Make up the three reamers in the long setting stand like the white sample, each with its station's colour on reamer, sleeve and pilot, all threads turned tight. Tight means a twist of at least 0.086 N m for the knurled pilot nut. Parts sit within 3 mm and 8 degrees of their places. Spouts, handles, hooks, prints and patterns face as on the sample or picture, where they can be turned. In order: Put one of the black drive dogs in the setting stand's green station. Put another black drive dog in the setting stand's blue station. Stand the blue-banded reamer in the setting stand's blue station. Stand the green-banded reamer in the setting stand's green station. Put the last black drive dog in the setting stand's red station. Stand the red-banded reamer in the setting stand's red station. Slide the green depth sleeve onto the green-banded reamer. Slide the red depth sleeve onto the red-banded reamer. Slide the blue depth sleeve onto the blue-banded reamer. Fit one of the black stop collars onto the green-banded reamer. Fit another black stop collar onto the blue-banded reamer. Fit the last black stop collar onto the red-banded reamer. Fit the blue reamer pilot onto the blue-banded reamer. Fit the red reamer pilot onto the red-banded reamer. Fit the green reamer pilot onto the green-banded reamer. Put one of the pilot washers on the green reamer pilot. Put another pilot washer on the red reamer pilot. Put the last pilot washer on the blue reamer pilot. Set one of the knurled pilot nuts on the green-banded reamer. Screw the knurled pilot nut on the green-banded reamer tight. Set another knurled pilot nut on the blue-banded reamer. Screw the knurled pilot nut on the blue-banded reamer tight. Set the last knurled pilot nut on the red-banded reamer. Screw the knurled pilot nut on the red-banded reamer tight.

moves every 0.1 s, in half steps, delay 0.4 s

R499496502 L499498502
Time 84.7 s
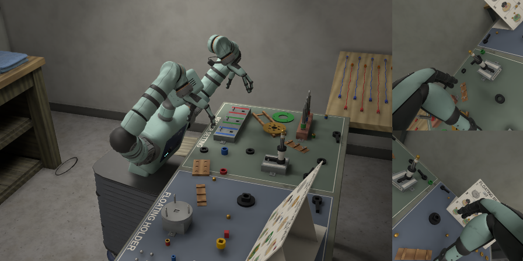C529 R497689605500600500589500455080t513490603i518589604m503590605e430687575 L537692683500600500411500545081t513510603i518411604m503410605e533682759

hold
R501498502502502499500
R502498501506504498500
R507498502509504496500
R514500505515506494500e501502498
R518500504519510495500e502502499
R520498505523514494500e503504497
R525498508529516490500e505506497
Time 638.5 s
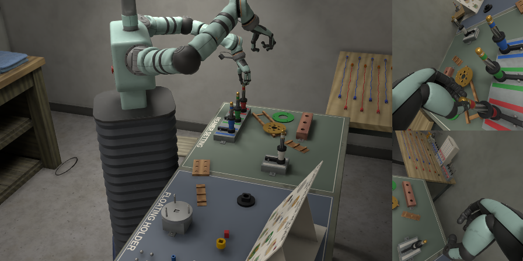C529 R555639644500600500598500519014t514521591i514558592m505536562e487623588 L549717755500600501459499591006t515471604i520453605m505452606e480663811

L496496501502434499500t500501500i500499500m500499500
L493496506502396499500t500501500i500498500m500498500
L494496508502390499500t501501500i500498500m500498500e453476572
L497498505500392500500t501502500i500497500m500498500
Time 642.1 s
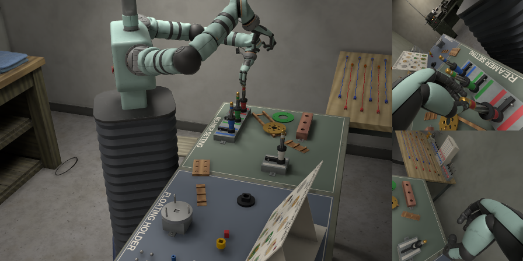C529 R556639643500600500598500519014t514521591i514558592m505536562e487623588 L549716754500600500538500593006t513469604i521452605m505450605e491664794

L498496501500454500500t499494498i499503499m500504498
L498496501502408499500t500499500i500501500m500501500e449500590
L495498503500390500500t501501500i500499500m500499500
L493498506499388498500t501501500i500498500m500499500
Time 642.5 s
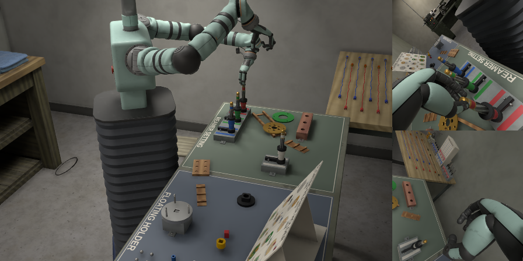C529 R555638644500600500598500519014t514521591i514558592m505536562e487623588 L549716754500600500538500593005t513469604i521452605m505450605e491664794

L495496503499392498500t501502500i500497500m500498500
L496496501498396499500t501502500i500497500m500498500
L497498497498400499500t501504500i500496500m500496500e488478518
L498498494498400499500t500503500e496510501
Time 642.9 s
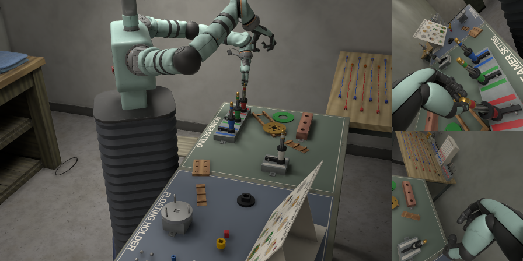C529 R556639644500600500598500519014t514521591i514558592m505536562e487623588 L549716754500600502484498599008t512471604i521452605m505449606e483664808

L499496498499396498500i500497500
L501496502499392498500m500500499
L499496502499390498500t500501500
L498496501501388498500t500499500i499500500m500501500
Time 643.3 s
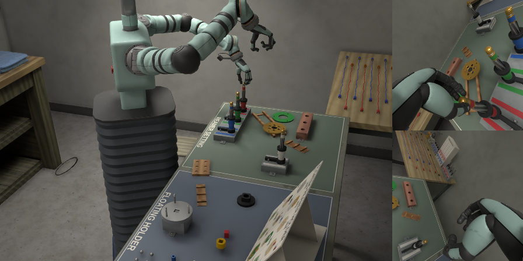C529 R555638644500600500598500519014t514521591i514558592m505536562e487623588 L548716755499600501419498559014t513474604i521449605m505446606e477657817

L498496501502388499500t500495500i499505500m500505500
L498498501502388501500
L498498501504418501500t500495500i500505500m500505500
L496500501504464499500t500495500i500505500m500505500
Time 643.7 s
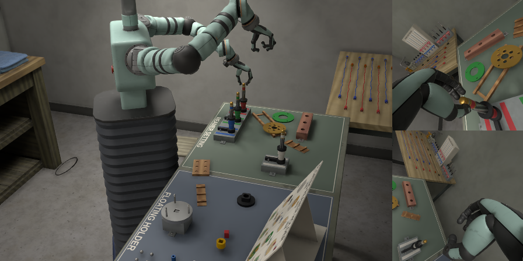C529 R555639644500600500598500519014t514521591i514558592m505536562e487623588 L549716754500600499404499472018t513476604i521446605m505445605e484661807

L495500503500520500500t500499500i500501500m500501500
L495500505501572502500t501494498i499502499m500502499e471512553
L495500505500602500500t501488496i499504498m500504498
L497500503500612500500t501486494i499506497m500505497
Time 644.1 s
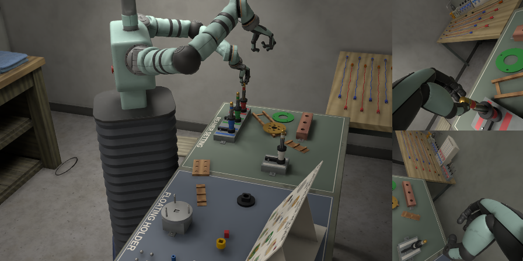C529 R556639643500600500598500519014t514521591i514558592m505536562e487623588 L549716754500600500442500418010t513472605i520450605m505449605e491660795

L499498502500612500500t500488495i499507497
L498498501500612500500t500488495i498508497m499506497
L498496501498610501500t500488496i498507498
L499496502498608501500
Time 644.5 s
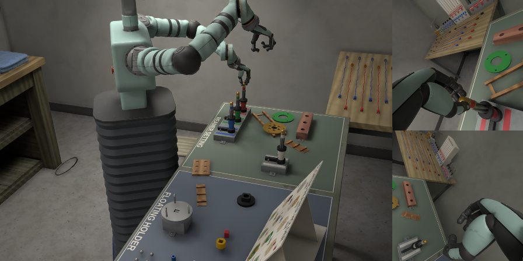C529 R555639644500600500598500519014t514521591i514558592m505536562e487623588 L549717754500600500413500451008t514470604i520450605m505451605e486662804

L499496504498604501500
L501496504498604501500
L501496502498606499500
L499496498498608499500
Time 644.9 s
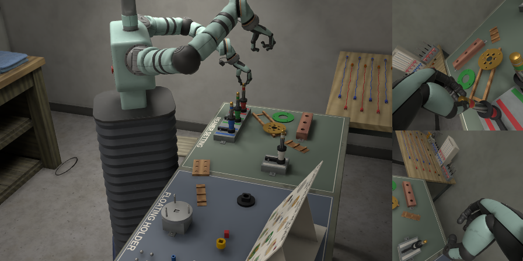C529 R555639644500600500598500519014t514521591i514558592m505536562e487623588 L548717754499600501405499531006t514470604i520451605m505451605e477661816

L499496498498610499500
L498496499498612501500t498488496
L498494499500596500500
L498494499500552500500
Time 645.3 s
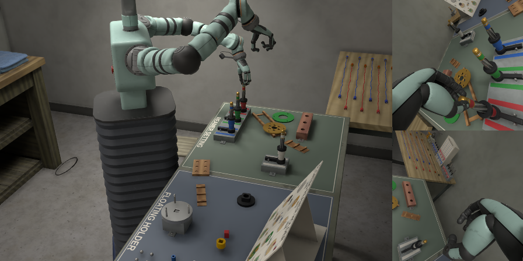C529 R555639644500600500598500519014t514521591i514558592m505536562e487623588 L549717755499600501455498589006t514469604i520451605m504451605e479663813

Lt496488496i499509497m501503499
hold
hold
hold
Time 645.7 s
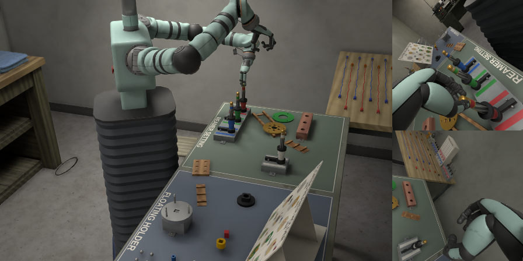C529 R556639644500600500598500519014t514521591i514558592m505536562e487623588 L549717754500600499536501593006t515469604i520450606m504453604e491665794

L496496501
L496498501
hold
hold
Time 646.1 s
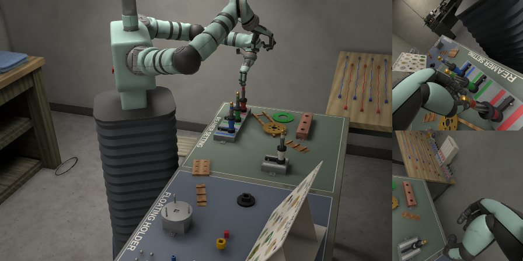C529 R555638644500600500598500519014t514521591i514558592m505536562e487623588 L549717754500600500538500593006t515470604i521450606m505453604e491664794

hold
L497498503502454499500t497489496m500501499
L497498503502408499500t501496499i499504499m500499500e451502589
L495496505499392498500t504501500i500499500
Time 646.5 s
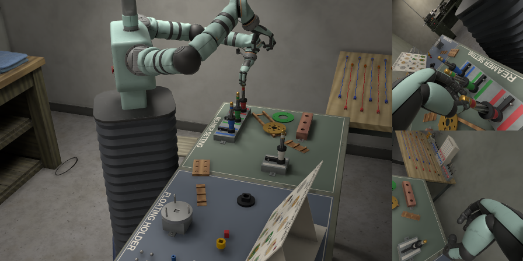C529 R556639644500600500598500519014t514521591i514558592m505536562e487623588 L549717754500600500538500593006t514470604i521450606m505453604e491664794

L495496505499388498500t505503501i500498500m500499500
L496498501499392498500t505503501i500497500m500499500
L496498499498398499500t503503500i500498500m500497500
L497496497498400499500t502505500i500496500m500495500
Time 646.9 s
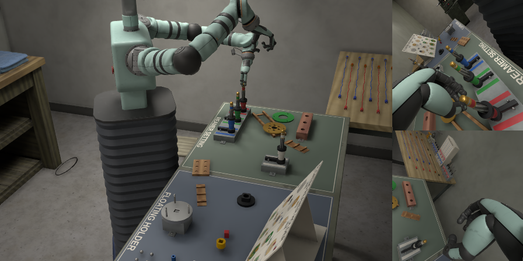C529 R556639644500600500598500519014t514521591i514558592m505536562e487623588 L549717754500600502495498600005t509469604i521450606m505452604e483664808

L497496495498400499500t500507500i499494500m500492501e498506501
L498496499499396498500i499496500
L501496502499392498500
L501494502499418496500m500498500
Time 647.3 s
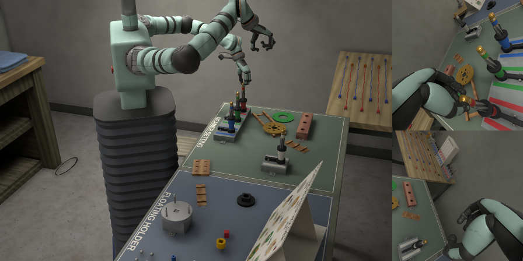C529 R555638644500600500598500519014t514521591i514558592m505536562e487623588 L549717755499600502425498566012t513473605i521447606m505450604e477656817

L498494501501462498500
hold
hold
hold
